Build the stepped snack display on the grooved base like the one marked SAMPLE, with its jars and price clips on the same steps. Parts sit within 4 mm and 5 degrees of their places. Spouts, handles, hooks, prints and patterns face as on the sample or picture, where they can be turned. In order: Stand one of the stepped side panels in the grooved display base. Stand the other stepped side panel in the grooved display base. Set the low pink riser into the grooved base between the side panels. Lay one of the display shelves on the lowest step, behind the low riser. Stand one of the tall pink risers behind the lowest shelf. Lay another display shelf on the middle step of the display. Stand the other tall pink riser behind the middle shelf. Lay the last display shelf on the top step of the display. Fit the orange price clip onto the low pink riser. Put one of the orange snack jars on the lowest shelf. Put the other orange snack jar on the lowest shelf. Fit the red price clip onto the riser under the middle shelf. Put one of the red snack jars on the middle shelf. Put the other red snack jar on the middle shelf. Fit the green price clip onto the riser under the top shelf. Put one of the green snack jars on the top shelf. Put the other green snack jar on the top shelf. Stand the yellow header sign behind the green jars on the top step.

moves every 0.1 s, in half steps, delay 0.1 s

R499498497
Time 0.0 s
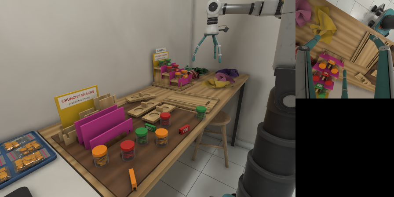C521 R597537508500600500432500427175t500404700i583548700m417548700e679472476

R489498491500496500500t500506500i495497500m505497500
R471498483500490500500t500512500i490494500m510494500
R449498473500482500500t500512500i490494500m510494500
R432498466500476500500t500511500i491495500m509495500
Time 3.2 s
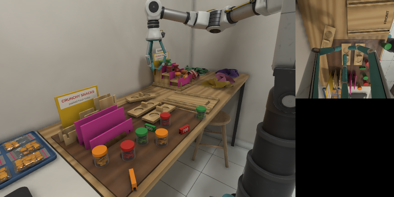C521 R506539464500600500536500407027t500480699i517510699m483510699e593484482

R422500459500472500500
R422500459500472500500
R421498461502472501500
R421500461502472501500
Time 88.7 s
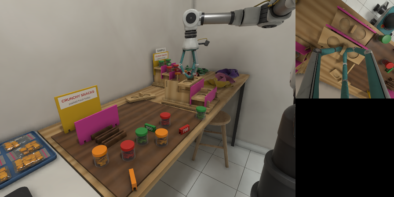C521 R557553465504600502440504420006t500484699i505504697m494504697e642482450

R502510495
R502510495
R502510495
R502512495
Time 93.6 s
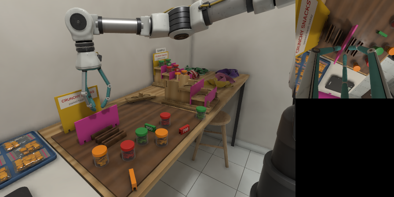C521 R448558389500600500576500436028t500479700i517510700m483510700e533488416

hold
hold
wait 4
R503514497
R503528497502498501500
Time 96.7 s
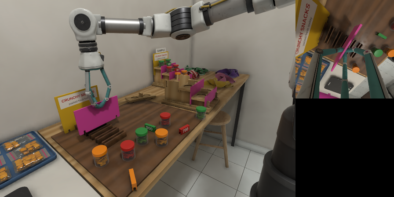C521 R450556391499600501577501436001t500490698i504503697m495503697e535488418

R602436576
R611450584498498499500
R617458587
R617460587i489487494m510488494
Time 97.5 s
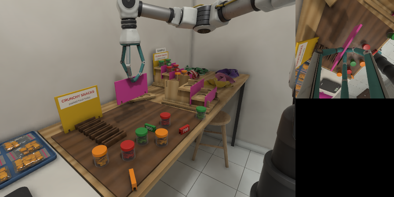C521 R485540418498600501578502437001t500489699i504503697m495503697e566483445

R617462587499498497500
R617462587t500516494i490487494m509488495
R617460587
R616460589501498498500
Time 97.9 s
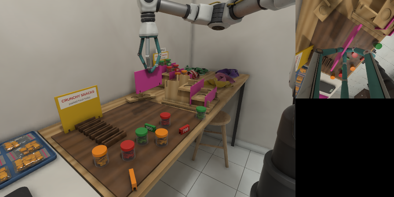C521 R503534433499600500578501438001t500489699i504503697m495503697e586481453

R617460587
R614460588i491487495
R617460587501498498500
R617462587
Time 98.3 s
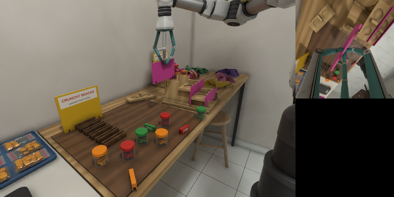C521 R522529447499600500579501439002t500489699i504503698m495503697e606477457

R617466587
R615476586500498500500
R609500581i492486494m508488495
R595528573
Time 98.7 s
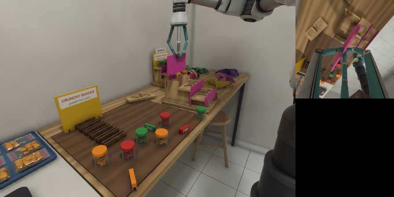C521 R541524462499600500580501439002t500489699i504503698m495502697e625474456

R568550550501498498500
R540558529
R517544510
hold
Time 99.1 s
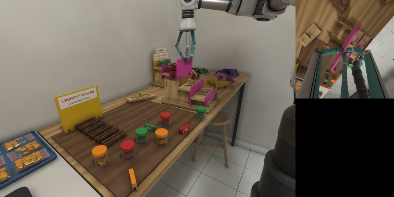C521 R551532471499600500580501440002t500489699i504502698m495502697e637474453

hold
Ri493486494m507488495
hold
hold
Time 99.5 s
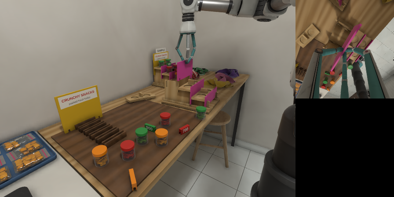C521 R552534471500600500580500440002t500489699i504502698m495502697e638475453

hold
hold
R497496497
hold
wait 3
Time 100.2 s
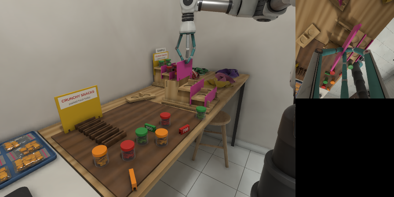C521 R551534471500600500580500440002t500489699i504502697m495502697e638475453

R502498496
R502502495501500503500
R504508495
R504510495t500518493i493487495m506488495
R504512495501500503500
R502512495
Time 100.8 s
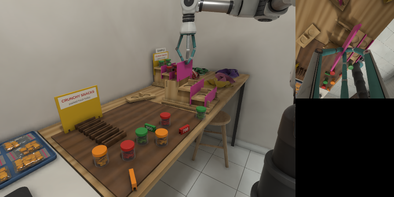C521 R552535471499600501580502440002t500489699i504502697m495502697e639475452

R502512495
R502512496
R501512498
R499512497
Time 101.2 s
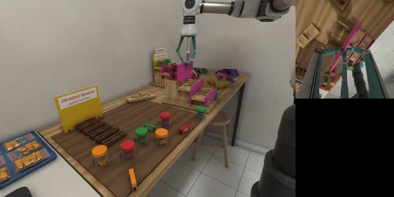C521 R552537470498600501580502440002t500489699i504502697m495502697e640475452

R499512497
R499512497
R499512497
R499512497
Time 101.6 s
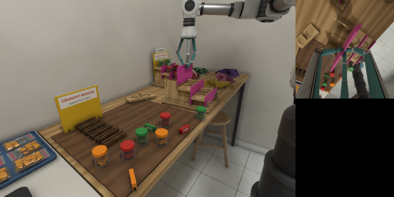C521 R552540471498600501580502440002t500489699i504502697m495502697e640476452

R499512497
R499510497
R499510497
R500512496
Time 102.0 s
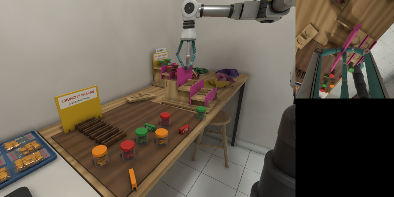C521 R552542471498600501580502440002t500489699i504502697m495502697e640476452

R500512496
R500512496
R502512496
R502512496
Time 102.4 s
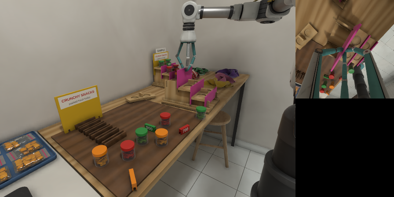C521 R552544471498600501580502440002t500489699i504502697m495502697e640477452

R502512496
R500512496
R499512497
R499512497
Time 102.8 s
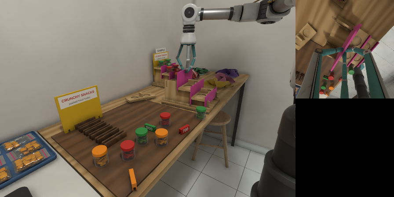C521 R552547471498600501580502440002t500489699i504502697m495502697e641478451

R499512497
R500512496
R500512496
R500512496
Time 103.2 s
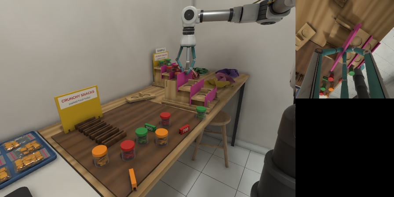C521 R552549471498600501580502440002t500489699i504502697m495502697e640478451

R499512497
R501512498
R501512498
R501510498
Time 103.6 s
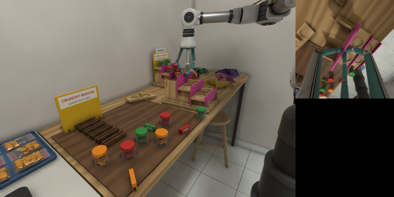C521 R552552471498600501580502440002t500489699i504502697m495502697e640479451

R499508497
hold
hold
hold
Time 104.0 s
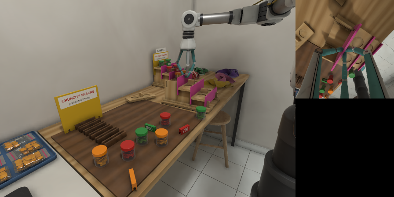C521 R552554471498600501580502440002t500489699i504502697m495502697e640479451

Rt500510496i497493498m503494498
Rt500500501i500500501m500500501
R500498496t500499500i501500500m499500500
Rt500499500i501500500m498500500
Rt500498499i502500499m498500499
Rt500498500i503501500m497501500
Rt500495500i509505501m493504501
R501496498i509505501m493504501
Rt500498500i506504501m495504501
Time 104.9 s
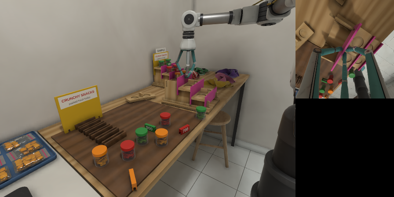C521 R552554470498600501580502440013t500484699i509505698m490505698e640479451

Rt500500501
Rm499501501
Rm499501501
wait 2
R500476496
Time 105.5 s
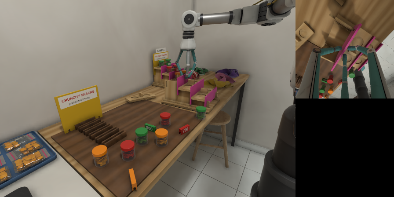C521 R552554471498600501580502440023t500482700i515509699m484509699e641479451

R495454498502496501500t500498500i503502501m497501500
R475436502502486501500t500493500i507504501m494503500
R453436508500474500500i506503500m494503500
R428458514500462500500
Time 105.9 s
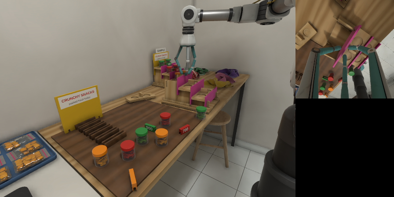C521 R550547471497600502582503443033t500477700i520512700m480511699e640478452

R415480519499456502500
R410502519499452502500
R408512520499450502500
R409520519501450503500
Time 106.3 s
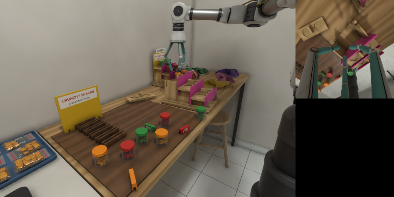C521 R537544474496600500593503464038t500475700i522512699m478513699e628480455

R406522520501450503500
R408522520501452503500e413508503
R408520520501452503500
R408520520503450503500
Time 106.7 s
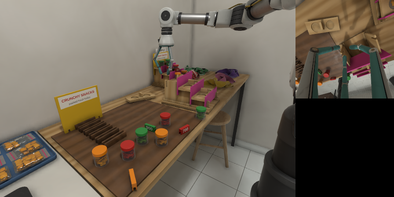C521 R522548478496600498600504491038t500475700i522512699m478513699e613483456

R406522520502450505500
R409524519502450505500
R409528519502452505500
R406536520503452503500
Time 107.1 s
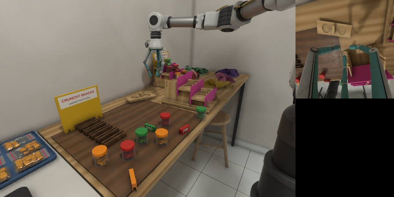C521 R507552481495600497598506519038t500475700i522512699m478513699e597483455

R407546518503452503500
R415562515503456503500
R427574511503462503500
R449576506503474503500
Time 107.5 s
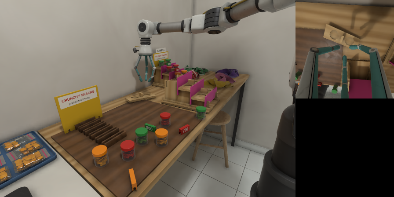C521 R492560485494600495590507543038t500475700i522512699m478513699e580485451

R469568501503484503500
R486544498
hold
R499504497
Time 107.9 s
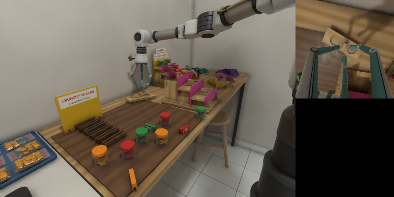C521 R486571485493600496585508552038t500475700i522512699m478513699e570489446

R502500496500500500500
R502498496
hold
hold
R502510496
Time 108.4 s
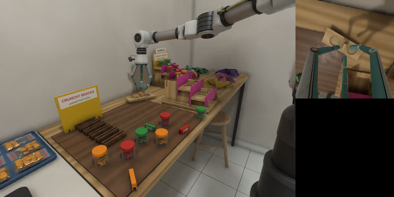C521 R486572485493600496585508552038t500475700i522512699m478513699e570489446

R502524495
R502536495
R501536494t500504500i498499500m502499500
R500534496503500499500t500509500i493496500m507496500
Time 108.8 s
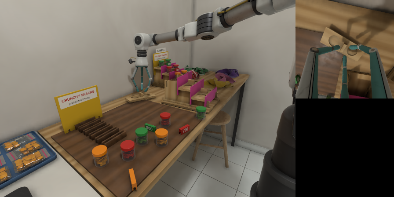C521 R487576485493600495585508552038t500475700i522512699m478513699e570491445

R500530496t500503500i498499500m502499500
R500520496t500506498i493496498m508496498
Rt500512496i486492495m515492495
Rt500518494i479488492m521488492
